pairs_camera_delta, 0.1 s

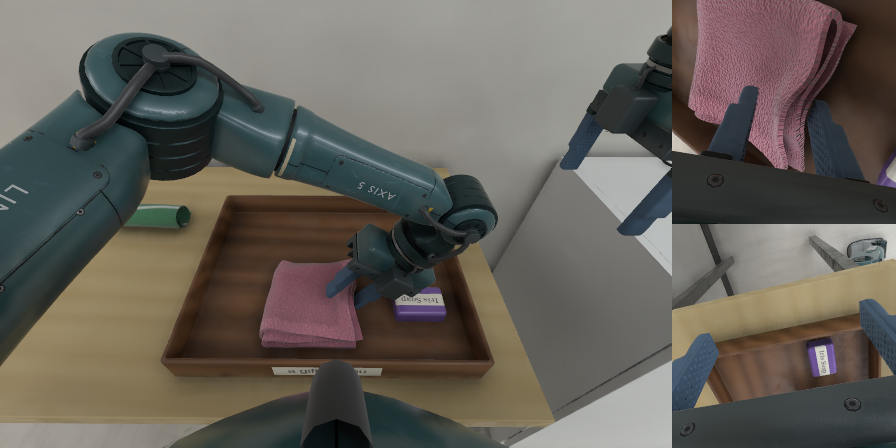R 310 -42 364, 0 72 70, -1 70 -72, 110. L 16 104 462, -58 58 58, 81 42 40, 40. Base. Head 0 45. Camera 444, 0 -71 -70

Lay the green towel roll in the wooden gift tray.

R: position x=+0 y=+0 z=+0 | L: position x=+21 y=-25 z=-25 rotation rx=+0.0 ry=+0.4 rz=-0.4 | base forward=+0 left=+0 turn_left=+0.0 | head pan=+0.1 tilt=+0.0
